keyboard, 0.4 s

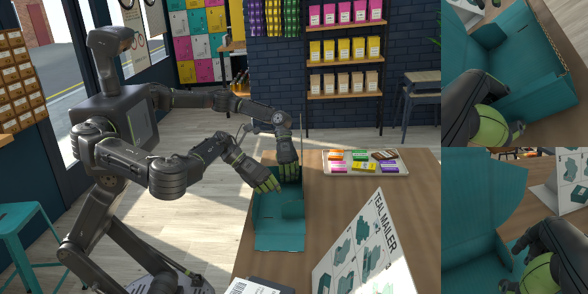R 98 594 996, 45 86 23, 51 -4 -86, 23, tips 15 20 124, 15 74 125, 7 44 74, -10 41 66, -22 39 60. L 162 674 1194, -1 100 -3, 3 3 100, 4, tips 15 -39 123, 22 -56 125, 4 -59 125, -12 -63 120, -28 -80 109. Base. Camera 1523, -5 40 92, 99 12 0

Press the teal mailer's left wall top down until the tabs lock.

R> a10 r14 w13 k7 q13 l2 z2 L> x3 little 0 1 0
